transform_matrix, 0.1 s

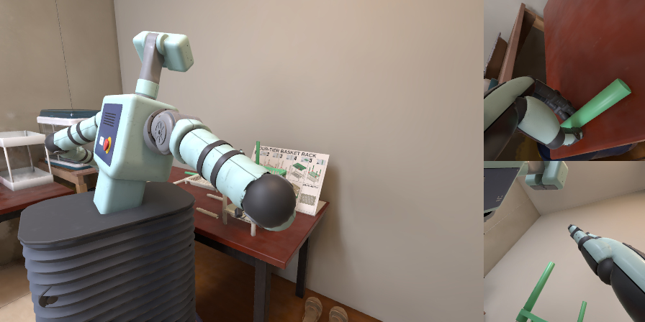R 325 -178 861, 11 97 -20, 17 18 97, 25, tips 47 87 62, 22 120 82, 4 129 86. L 86 722 627, -17 20 -97, -77 -64 0, 17, tips 13 -19 104, 20 -46 106, 5 -51 105. Base. Camera -164 -785 1109, 63 74 -24, 76 -64 2
right matrix: -0.979 0.167 0.114 0.325 0.144 0.181 0.973 -0.178 0.142 0.969 -0.201 0.861; gripper: 0.025; thumb: 0.047 0.087 0.062; index: 0.022 0.120 0.082; middle: 0.004 0.129 0.086
left matrix: 0.616 -0.770 -0.166 0.086 -0.744 -0.638 0.200 0.722 -0.260 0.000 -0.966 0.627; gripper: 0.017; thumb: 0.013 -0.019 0.104; index: 0.020 -0.046 0.106; middle: 0.005 -0.051 0.105
base: 0.000 0.000 0.000

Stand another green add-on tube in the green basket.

right matrix: -0.979 0.167 0.114 0.325 0.144 0.180 0.973 -0.178 0.142 0.969 -0.200 0.861; thumb: 0.047 0.087 0.063; middle: 0.004 0.130 0.085
left matrix: 0.615 -0.771 -0.166 0.087 -0.744 -0.637 0.201 0.723 -0.260 0.000 -0.966 0.641; gripper: 0.001; thumb: 0.014 -0.025 0.103; index: 0.020 -0.044 0.104; middle: 0.005 -0.048 0.104
